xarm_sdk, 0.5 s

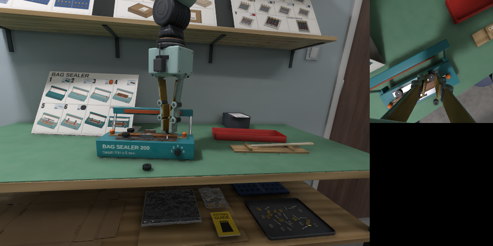R 513 -470 96, 1 0 -100, -74 68 0, 22. Base. Camera 540 101 237, -14 -96 -23, -99 13 4
arm.set_servo_cartesian([513.2, -469.9, 96.3, -179.8, 0.3, -132.6])
arm.set_gripper_position(108)
base.move(0.0, 0.0, 0.0)

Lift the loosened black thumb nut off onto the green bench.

arm.set_servo_cartesian([513.2, -469.9, 96.3, -180.1, 0.1, -86.9])
arm.set_gripper_position(81)
base.move(-0.2, 0.0, 0.0)
